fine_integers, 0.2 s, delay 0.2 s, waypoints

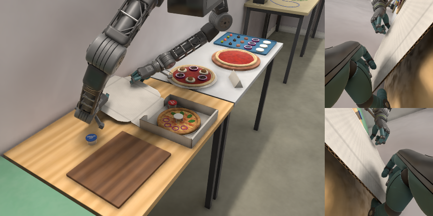R 314 12 42, 67 27 -69, 7 90 42, 29, tips 16 16 107, 16 77 107, 6 43 74, -10 41 66. L 355 270 44, 58 -44 -69, 16 89 -44, 30, tips 16 -16 107, 16 -78 107, 6 -44 74, -10 -41 66. Base. Camera -420 1196 811, 36 -75 -55, -90 -43 0
31410,1154,4166,2829,23701,4937,2932,1581,1605,10694,1609,7732,10732,630,4342,7443,-1002,4054,6638,35521,27012,4446,77,24174,-6278,2961,1643,-1610,10682,1631,-7751,10747,640,-4391,7403,-1037,-4074,6572,0,0,0

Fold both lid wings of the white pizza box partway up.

31380,1130,4210,2825,23705,4945,2861,1607,1628,10678,1601,7755,10701,628,4412,7452,-999,4057,6575,35329,24912,3678,49,24194,-6170,2903,1650,-1555,10631,1622,-7781,10681,641,-4392,7414,-1039,-4073,6581,-1,-5,1
